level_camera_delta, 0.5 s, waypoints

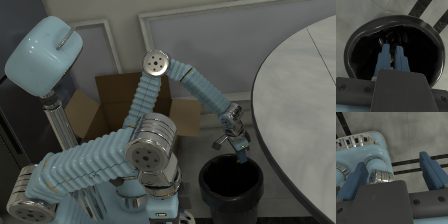R -87 565 414, 0 100 0, -12 0 -99, 94. L 125 965 1000, 13 99 5, 27 1 -96, 11. Camera 1283, -10 57 82, 98 17 0

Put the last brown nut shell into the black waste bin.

R500500500 L477513473497507506497
